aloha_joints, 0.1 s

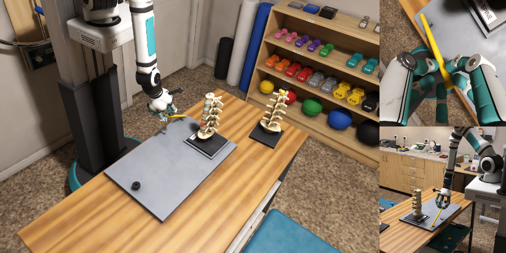R joints 22 44 128 60 26 17, 414 -35 140, 4 40 -92, -10 -91 -40, 30, tips 0 -23 145, 20 -7 144, 15 17 145, -15 17 146, -20 -7 144. Torso joints 874. Base. Camera 943 -790 921, -35 65 -68, 84 54 8
[0.376, 0.773, 2.234, 1.041, 0.462, 0.291, 0.19, 0.000, -0.023, 0.145, 0.020, -0.007, 0.144, 0.015, 0.017, 0.145, -0.015, 0.017, 0.146, -0.020, -0.007, 0.144, 0.874, 0.000, 0.000, 0.000]

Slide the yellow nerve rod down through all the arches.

[0.276, 0.633, 2.306, 0.970, 0.457, 0.465, 0.17, 0.000, -0.024, 0.145, 0.020, -0.007, 0.144, 0.012, 0.016, 0.144, -0.012, 0.016, 0.144, -0.020, -0.007, 0.144, 0.874, 0.000, 0.000, 0.000]
